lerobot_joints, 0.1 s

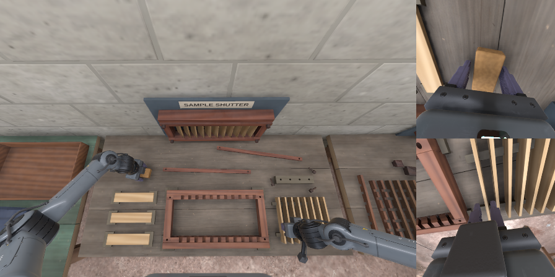R joints 23 78 -98 120 -20 -40 105, 119 -356 88, 0 0 -100, 0 -100 0, 23. L joints 19 45 -49 74 -56 -34 -7, 375 360 17, 0 0 -100, 99 -12 0, 65. Torso joints 635. Base. Head 0 69. Camera 216 0 942, 36 0 -93, 0 -100 0
{"right_j1.pos": 22.7, "right_j2.pos": 77.5, "right_j3.pos": -97.5, "right_j4.pos": 119.8, "right_j5.pos": -20.4, "right_j6.pos": -40.1, "right_j7.pos": 105.0, "right_grip.pos": 25, "left_j1.pos": 18.7, "left_j2.pos": 44.7, "left_j3.pos": -48.9, "left_j4.pos": 73.7, "left_j5.pos": -55.5, "left_j6.pos": -34.5, "left_j7.pos": -7.3, "left_grip.pos": 69, "t1.pos": 635.2, "forward.pos": 0.0, "left.pos": 0.0, "turn_left.pos": 0.0, "pan.pos": -0.1, "tilt.pos": 68.8}

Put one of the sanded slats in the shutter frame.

{"right_j1.pos": 22.7, "right_j2.pos": 77.5, "right_j3.pos": -97.5, "right_j4.pos": 119.8, "right_j5.pos": -20.4, "right_j6.pos": -40.1, "right_j7.pos": 105.0, "right_grip.pos": 25, "left_j1.pos": 18.7, "left_j2.pos": 45.3, "left_j3.pos": -48.5, "left_j4.pos": 75.1, "left_j5.pos": -56.6, "left_j6.pos": -34.8, "left_j7.pos": -6.2, "left_grip.pos": 69, "t1.pos": 635.4, "forward.pos": 0.1, "left.pos": 0.0, "turn_left.pos": 0.0, "pan.pos": -0.1, "tilt.pos": 68.8}
